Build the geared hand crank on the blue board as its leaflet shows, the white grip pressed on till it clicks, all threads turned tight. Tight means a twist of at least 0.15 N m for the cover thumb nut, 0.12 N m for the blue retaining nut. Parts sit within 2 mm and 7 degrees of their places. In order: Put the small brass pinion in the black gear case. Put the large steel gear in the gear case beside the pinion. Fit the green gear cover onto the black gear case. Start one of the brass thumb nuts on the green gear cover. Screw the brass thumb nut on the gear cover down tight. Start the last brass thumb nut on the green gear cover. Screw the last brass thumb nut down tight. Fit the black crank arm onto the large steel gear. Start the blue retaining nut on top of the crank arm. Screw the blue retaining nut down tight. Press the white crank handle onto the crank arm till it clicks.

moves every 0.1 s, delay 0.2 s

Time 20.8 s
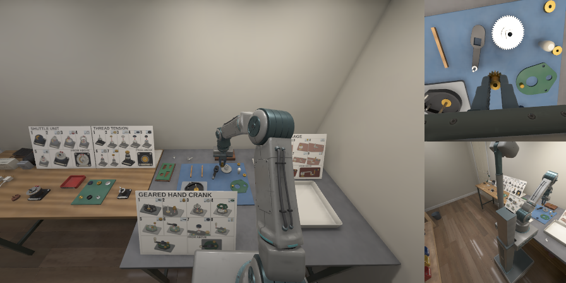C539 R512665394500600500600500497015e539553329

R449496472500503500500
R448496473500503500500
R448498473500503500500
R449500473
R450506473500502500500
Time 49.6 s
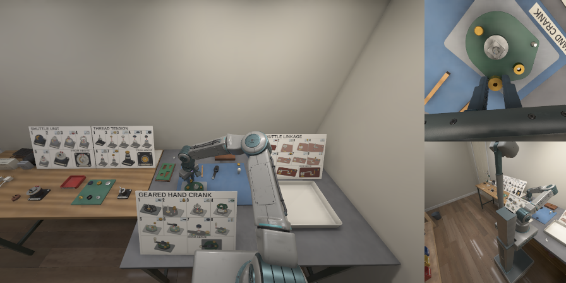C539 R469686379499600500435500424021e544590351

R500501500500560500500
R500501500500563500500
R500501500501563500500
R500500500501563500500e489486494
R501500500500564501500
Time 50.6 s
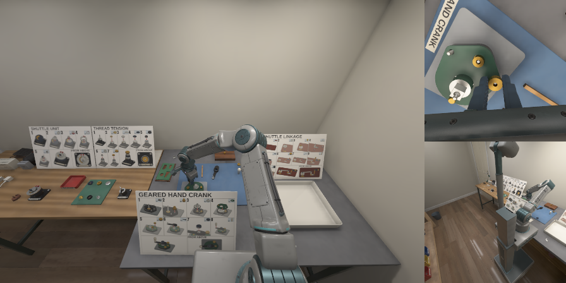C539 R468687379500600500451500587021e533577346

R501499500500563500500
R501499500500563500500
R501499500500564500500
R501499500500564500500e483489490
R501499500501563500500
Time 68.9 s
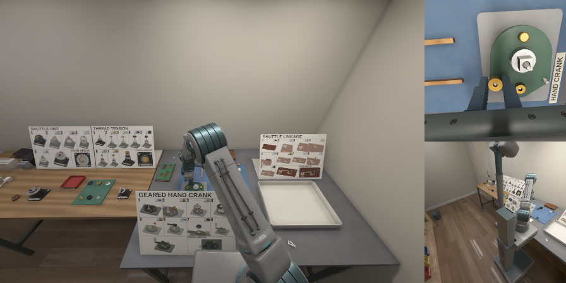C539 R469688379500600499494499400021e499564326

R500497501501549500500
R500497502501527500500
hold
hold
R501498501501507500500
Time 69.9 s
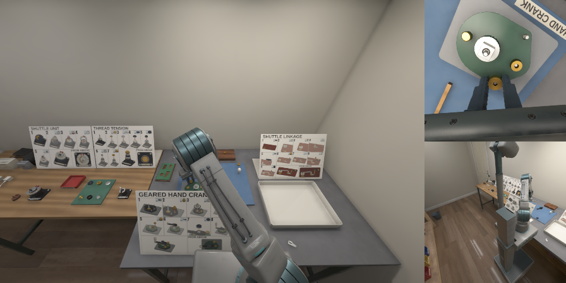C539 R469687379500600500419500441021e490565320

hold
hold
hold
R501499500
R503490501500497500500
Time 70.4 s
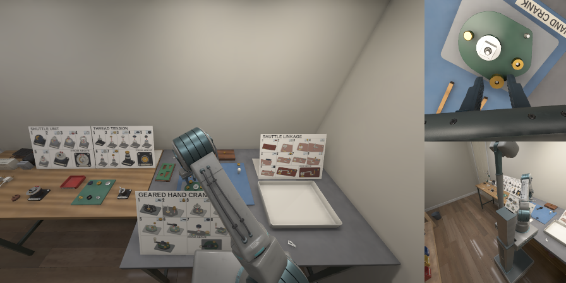C539 R469686379500600500419500441036e490565320

R508481504500492500500
R522480511500476500500
R538487520500460500500
R549494526500449499500
R551498527500445499500
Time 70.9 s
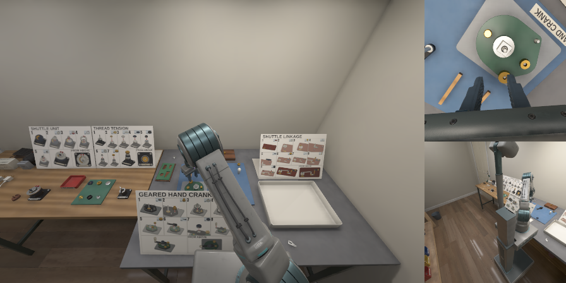C539 R477680384500600500440500420036e498561323

R550501526500444499500
R551503527500444500500
R551503528500445500500e550508523
R551503527500445499500e550510521
R550503527500445499500
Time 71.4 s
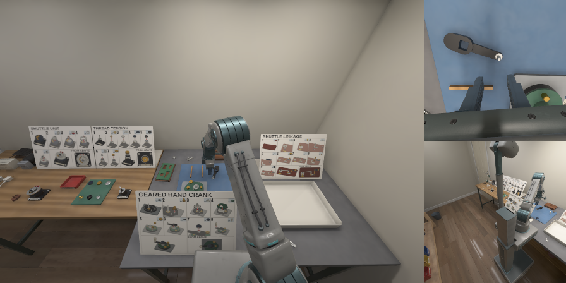C539 R502680397500600500531500405036e520562334

R550504526500444499500
R551504527499444499500
R551505527499444499500
R551506527500445500500
R549507526500445500500
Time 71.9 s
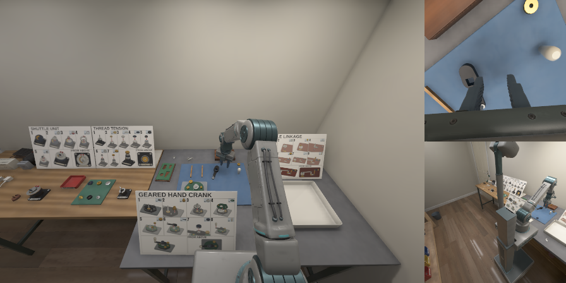C539 R524682410500600500592500461036e539568341

R547509524500448500500
R541513522500453499500
R529517515500468500500
R515517508500483500500
R505511503
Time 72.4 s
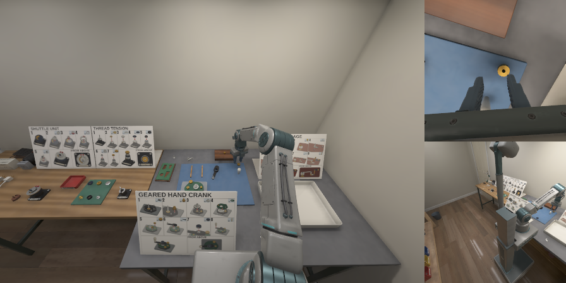C539 R548688422500600500587500549036e560584347

hold
R499500500
hold
hold
R499506500500499500500
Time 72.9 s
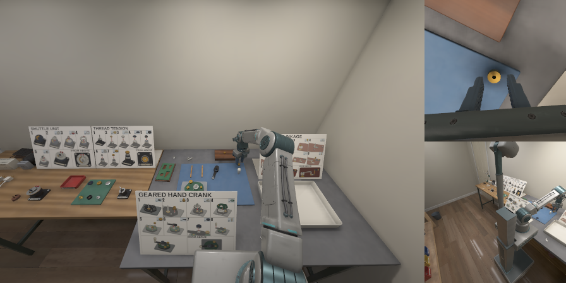C539 R549691423500600500585500553036e561587348

R499512500
R499514500
R499511500
hold
R500502500
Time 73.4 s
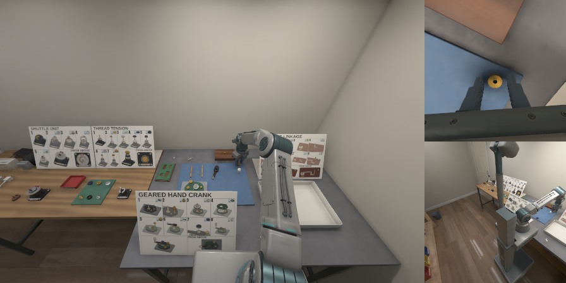C539 R549695423500600500585500553036e561589349

hold
hold
R501500500500500500464
hold
hold
hold
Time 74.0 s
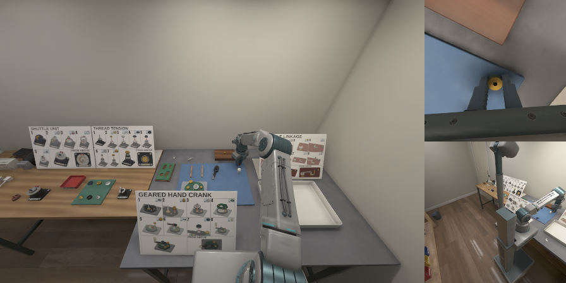C539 R549696423500600500585500553021e561590349

R499493499500499500500
R497481498500497500500
R490469493500489500500
R480462484500475500500
R468464475500461500500e502464483
R460471468499450499500e502468483
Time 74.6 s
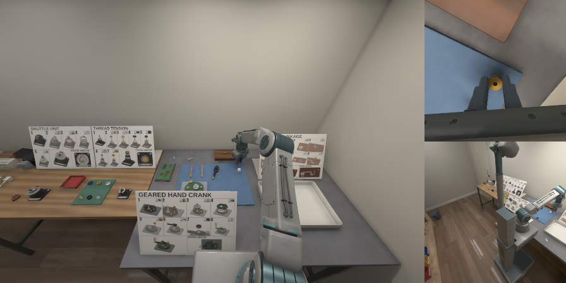C539 R546688421500600500579500562021e561581346

R455481465499444499500
R453488464499441500500
R452493463499440500500
R452495462499440500500
R451496462499439500500
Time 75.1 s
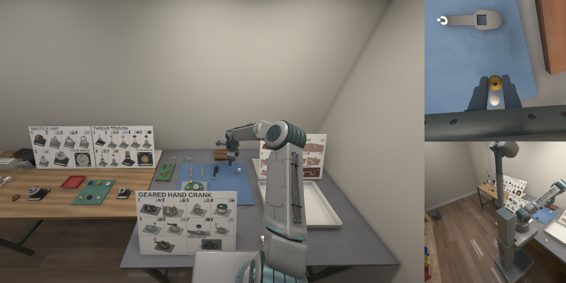C539 R528676407500600500511500599021e561570340

R452496462499439500500e497496498
R452496462500439500500e496499500
R452496463500440500500e494501502
R451496463499440500500
R451496462499439500500
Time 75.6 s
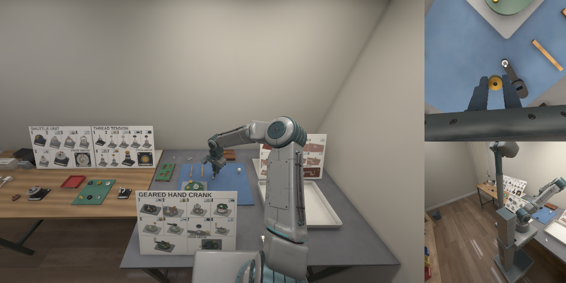C539 R502674386500600500413500550021e557566338

R451498462499439500500
R452500462500439500500
R455506465500443500500e480517513
R460514469499450500500
R472518479499465500500
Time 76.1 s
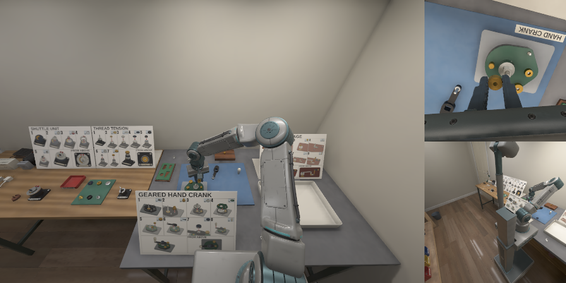C539 R481673369500600500409500459021e551569341

R486519489500482500500
R497516497
R501513500
R501508500
R500504500
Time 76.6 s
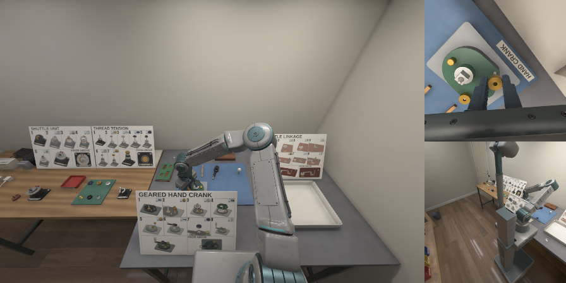C539 R469681359500600500442500419021e543577346

hold
hold
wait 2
R500501500
R500503500
R500506500
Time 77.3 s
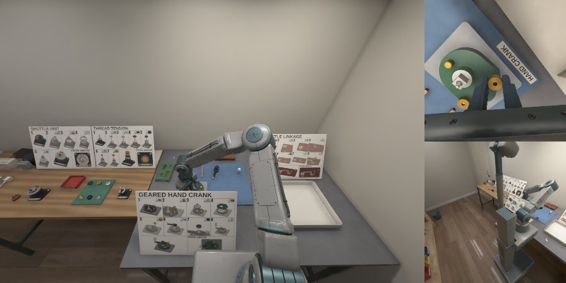C539 R469683359500600500441500419021e543578347

R500507500
R500507500
R500506500500504500500
R500504500500524501500
R500502500500546501500e493491496
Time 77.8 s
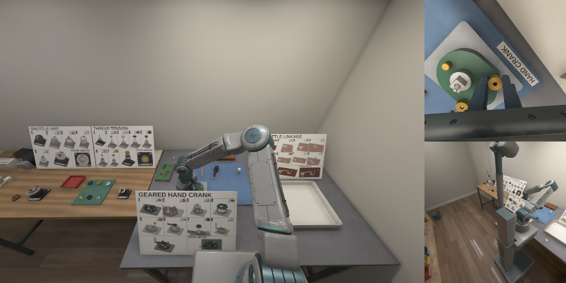C539 R469686360500600500441500419021e542579347

R500501500500560500500
R500501500500563500500
R500501500500563500500
R500500501501563500500e486486491
R500500501501564500500
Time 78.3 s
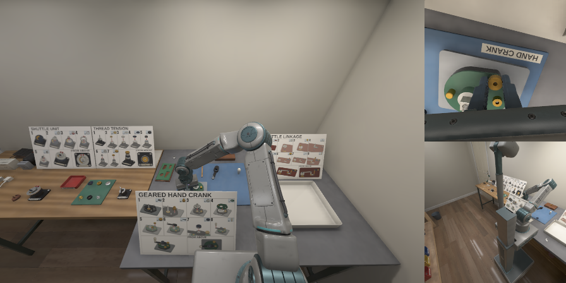C539 R469686360500600500401500490021e536573344

R500500501500564500500
R500500501500563501500
R500500501501563501500
R500500501501563500500
R500500501501563500500
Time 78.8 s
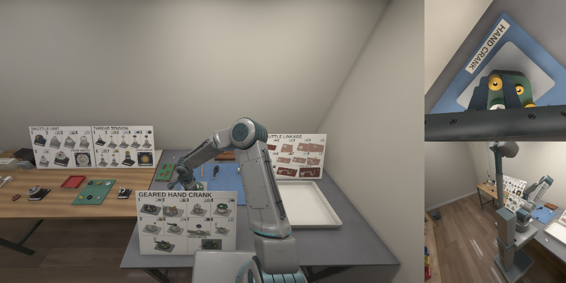C539 R469686360500600500436500577021e530567340

R500499501501563500500
R500499501501563501500
R500499501501563501500
R500499501501563500500e482491487
R500499501500563500500
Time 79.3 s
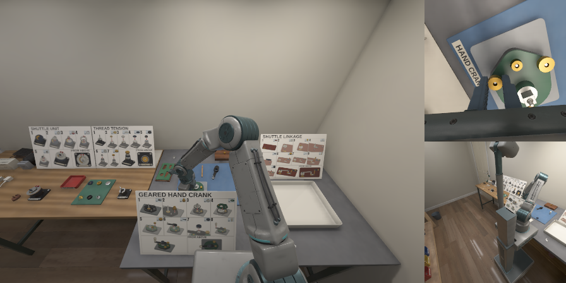C539 R469686360500600500538500592021e520561333

R500499501500563501500
R500499501501563500500
R500499501501563500500
R500498501500563501500
R500498501500563501500
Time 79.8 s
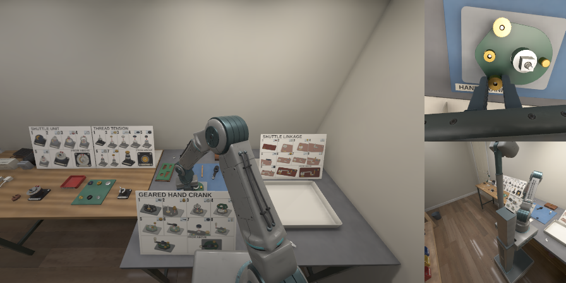C539 R469687360500600500600500510021e511557327

R500498501501563500500
R500498501501563500500
R500498501501563501500
R500498501501563501500
R499498501501563501500e483500486
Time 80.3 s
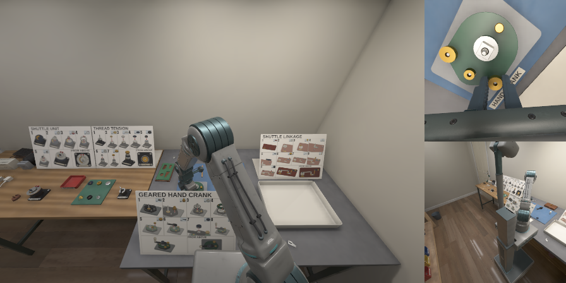C539 R469687360500600499545499411021e498556318

R499498501501563500500
R499498501501563501500
R499498501501559501500
R499498501501539500500
hold
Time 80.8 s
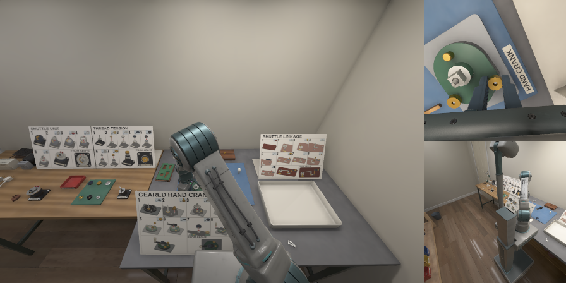C539 R469687359500600500442500418021e489557311

hold
hold
R499498501501499500510
R499498501501499500508
R501499500500499500500
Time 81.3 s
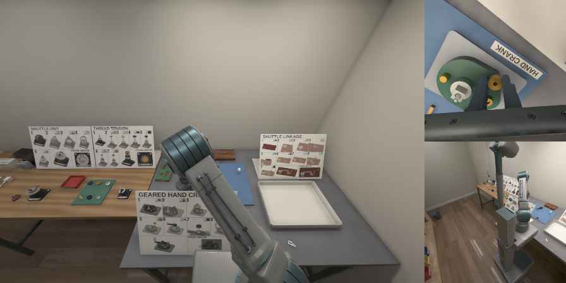C539 R469687360500600500424500435023e487557310

hold
R501500500500487500500
R500501499500464500500
R500500499500445499500
R501500500500438499500
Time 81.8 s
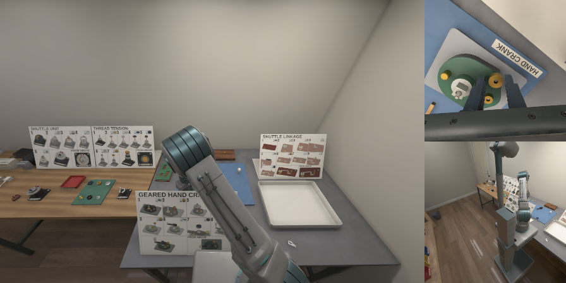C539 R469686360500600500428500430029e488557310

R500499500500437499500e522497516
R500500500500437500500
R500500500500437500500
R501500500500437499500
R500500499500438499500
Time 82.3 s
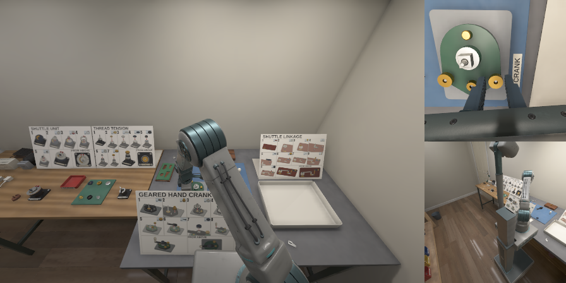C539 R469686360500600500532500405029e499556318

R500500500499438499500
R500500500499437499500
R500500500500437500500
R500500499500437500500
R501500500500438500500e523506516
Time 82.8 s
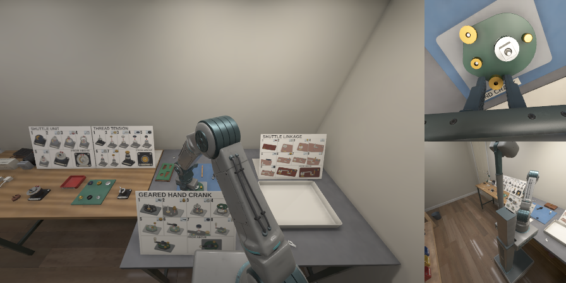C539 R469686360500600500596500473029e506556323

R501500500500437499500
R501500500500437499500
R500500499500437499500
R500500500500438499500
R500501500499438499500
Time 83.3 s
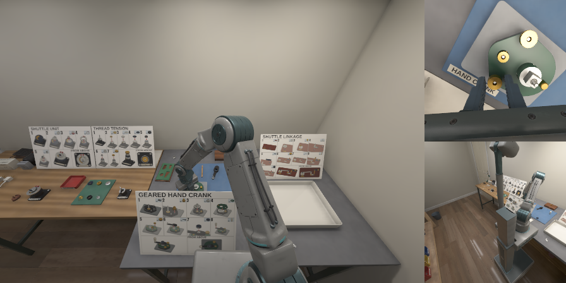C539 R469686360500600500569500573029e517559330

R500500500499437499500e522514515
R500500500500437500500
R500500500500437500500
R501500500500437500500
R500501499500437499500
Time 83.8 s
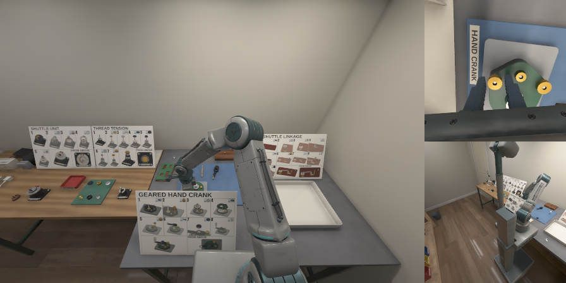C539 R469686360500600500458500591029e529566339

R500500500500437499500e518516512
R500500499500437499500
R500500500499438500500
R500500500499437500500
R500500500500437500500e515517509
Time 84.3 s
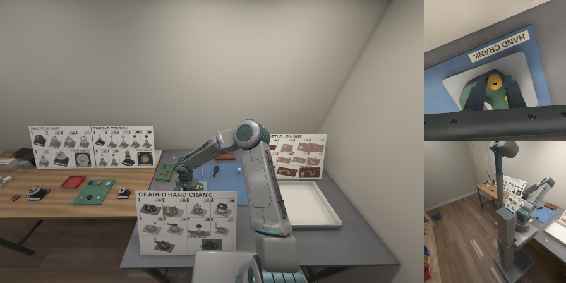C539 R469686360500600500400500505029e537574344

R500500500500437500500
R500500499500450500500
R500500500500473500500
hold
hold
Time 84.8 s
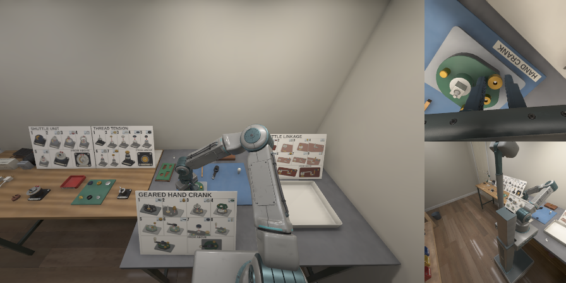C539 R468686360500600500435500424029e542580347

hold
R500500500500500500471
hold
hold
hold
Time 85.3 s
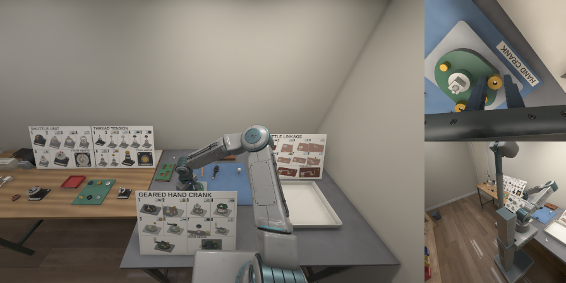C539 R469686360500600500441500419021e542580348

R500500500500513500500
R500500500500536500500e494493497
R500500500500555500500
R500500500500563500500
R500500500500564500500
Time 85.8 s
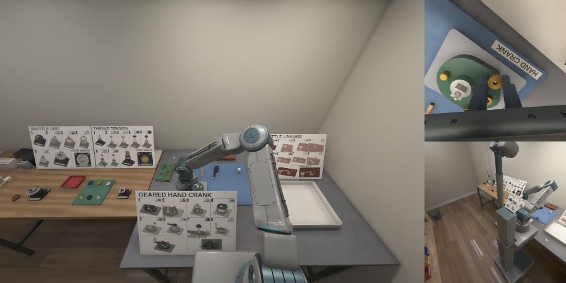C539 R469686360500600500420500441021e541579347

R500500500500564501500e486484491
R500499500501564501500
R500499500501564500500
R500499500500563500500e484486489
R500499500500563501500
